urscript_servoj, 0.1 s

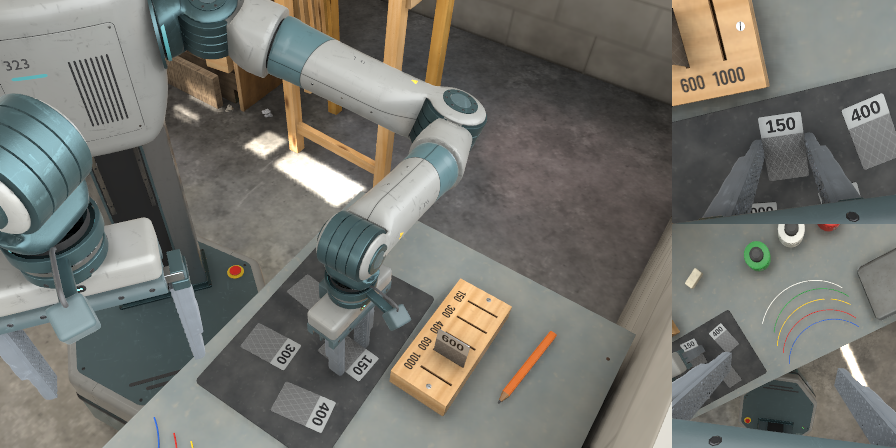R joints 119 -2 -102 52 -60 98 -128, 678 52 325, 0 0 -100, 0 -100 0, 128. L joints 66 53 -64 109 78 -100 85, 569 321 15, 0 0 -100, 54 -84 0, 50. Torso joints 631. Camera 1012 161 849, -63 20 -75, 30 95 0
servoj([2.0692, -0.0307, -1.7860, 0.9020, -1.0432, 1.7086, -2.2257]) # right
rq_move(0) # right
servoj([1.1458, 0.9163, -1.1159, 1.9001, 1.3581, -1.7522, 1.4761]) # left
rq_move(155) # left
set_torso([0.631])

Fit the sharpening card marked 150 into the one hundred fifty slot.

servoj([2.0705, -0.0287, -1.7854, 0.9059, -1.0427, 1.7080, -2.2238]) # right
servoj([1.1701, 0.9175, -1.1028, 1.9085, 1.3831, -1.7799, 1.4846]) # left
rq_move(157) # left
